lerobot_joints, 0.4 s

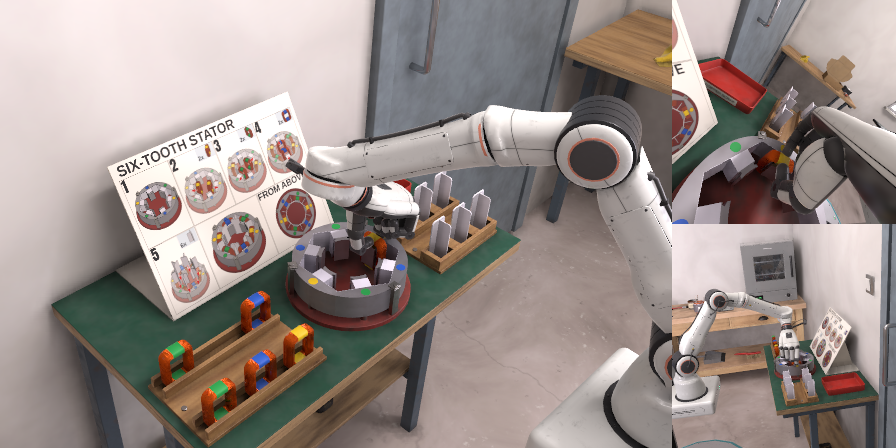R joints -24 30 88 -69 99 96, 625 89 64, 1 -8 -100, 1 -100 8, 3, tips 25 48 153, 25 84 156, 9 61 96, -14 57 86, -30 58 77. Torso joints 388. Base. Camera -103 924 961, 56 -56 -61, -68 -73 4
{"j1.pos": -24.1, "j2.pos": 30.3, "j3.pos": 88.3, "j4.pos": -68.7, "j5.pos": 99.3, "j6.pos": 95.6, "grip.pos": 2, "thumb_x.pos": 24.6, "thumb_y.pos": 48.2, "thumb_z.pos": 153.4, "index_x.pos": 25.5, "index_y.pos": 84.2, "index_z.pos": 156.3, "middle_x.pos": 9.3, "middle_y.pos": 61.2, "middle_z.pos": 96.3, "ring_x.pos": -13.9, "ring_y.pos": 57.3, "ring_z.pos": 86.2, "little_x.pos": -29.8, "little_y.pos": 57.8, "little_z.pos": 77.3, "t1.pos": 388.0, "forward.pos": 0.0, "left.pos": 0.0, "turn_left.pos": 0.0}

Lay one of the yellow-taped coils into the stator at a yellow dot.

{"j1.pos": -22.1, "j2.pos": 28.5, "j3.pos": 89.9, "j4.pos": -65.8, "j5.pos": 96.0, "j6.pos": 95.1, "grip.pos": 0, "thumb_x.pos": 26.4, "thumb_y.pos": 61.4, "thumb_z.pos": 147.7, "index_x.pos": 28.0, "index_y.pos": 70.8, "index_z.pos": 149.5, "middle_x.pos": 9.3, "middle_y.pos": 61.8, "middle_z.pos": 90.9, "ring_x.pos": -13.9, "ring_y.pos": 58.5, "ring_z.pos": 80.9, "little_x.pos": -30.1, "little_y.pos": 59.1, "little_z.pos": 73.2, "t1.pos": 388.0, "forward.pos": 0.0, "left.pos": 0.0, "turn_left.pos": 0.0}
